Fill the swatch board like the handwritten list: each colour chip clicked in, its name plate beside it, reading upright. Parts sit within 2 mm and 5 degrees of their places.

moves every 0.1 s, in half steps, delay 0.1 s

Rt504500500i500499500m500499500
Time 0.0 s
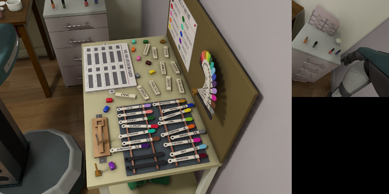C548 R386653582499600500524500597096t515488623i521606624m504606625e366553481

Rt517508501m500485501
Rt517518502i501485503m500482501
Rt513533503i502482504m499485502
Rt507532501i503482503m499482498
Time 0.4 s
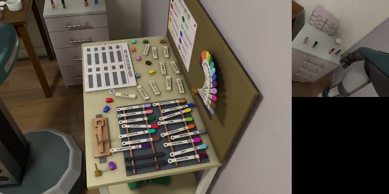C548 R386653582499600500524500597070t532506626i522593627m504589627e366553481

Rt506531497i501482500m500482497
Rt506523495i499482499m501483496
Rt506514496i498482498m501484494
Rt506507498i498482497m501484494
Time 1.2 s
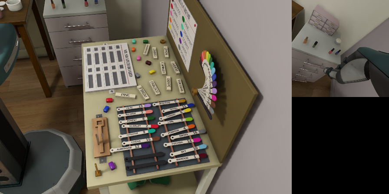C548 R386653582499600500524500597000t548541620i521548621m505548611e366553481

Rt506500498m500489489
R505500497t506501498m500490488
R513502493500502500500t505501498m500491488
R528506484498504499500t505501498m500492487
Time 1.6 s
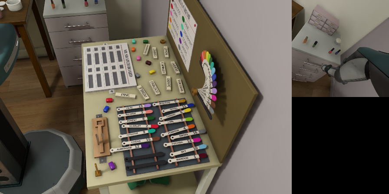C548 R387654582499600500525500597000t555542617i520546620m505534595e366553481

R545512472497504498500t505501498m500494487
R563516458495506496500t505500498m500497490
R577520444494508495500t504500498m500499492
R591526429492510497500m500501494
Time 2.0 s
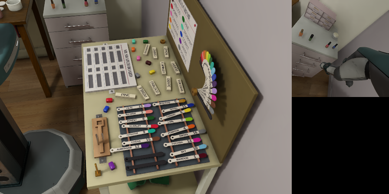C548 R399657573502600497529502596000t561542615i520546620m505529581e370552479

R600528416491512495500m500502495
R602528407491514495500m500502495
R596528400490514497500m500502495
R591528394490512497500m500503495
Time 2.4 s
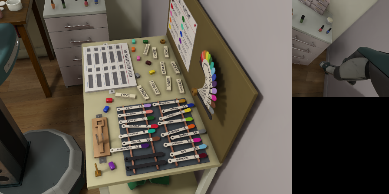C548 R416662557504600491537507593000t562542614i520546620m505531575e376551475

R585528392490512497500m500503496
R578528388490512497500m500503496
R570526385488512499500m500503496
R563524382488512499500m500503496
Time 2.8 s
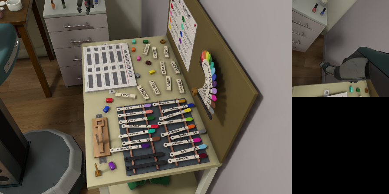C548 R434669531504598483547513587000t562542614i520546619m505535568e384549467

R556524381490512500500m500504497
R547524379490512500500m500504497
R539522380490512500500
R531522380490512500500
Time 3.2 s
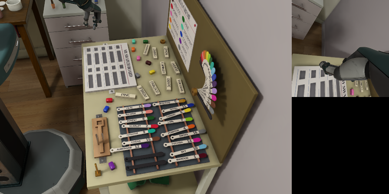C548 R443673510503597476553519582000t562542614i520546619m505540564e387548461

R524522379490512503500t500501500
R518518387490512503500
R509516398490510503500
R504512414493508502500
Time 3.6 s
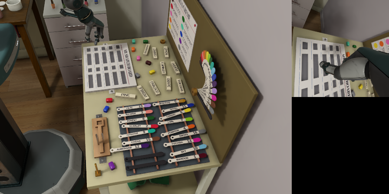C548 R446678486499595470560524576000t562543614i520546619m505540564e391546453

R500510432494506501500
R500508452496506502500
R500504467
R501502483
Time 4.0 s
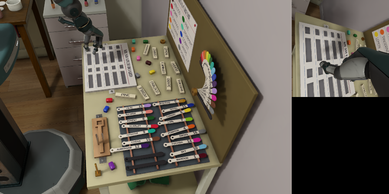C548 R446680474496594467563528572000t562543614i520546619m505540564e392546448

R502500491
R501500496
hold
hold
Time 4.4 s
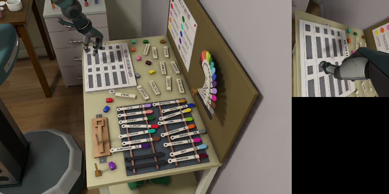C548 R446680472496594466563528572000t562543614i520546619m505540564e392546448

R502500491499504504500
R507502478499514512500
R514506453495528522500
R524514425494544531500
